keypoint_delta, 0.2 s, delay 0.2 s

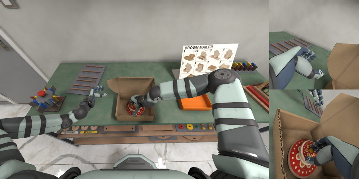R 3 613 338, 0 100 -1, -56 1 83, 30, tips 13 18 104, 18 60 105, 3 61 105, -10 61 102. L -195 539 408, 76 35 55, 59 -2 -81, 49, tips 12 -9 104, 17 -69 105, 3 -70 105, -11 -70 102. Base. Head 0 52. Camera 1466, 0 79 61, 100 0 0

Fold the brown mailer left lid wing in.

R500512499503499496498499503t500500500m500500500r500500500 L500500500497500503503500496t500500500i500501500r500500500 B500500500 E500499
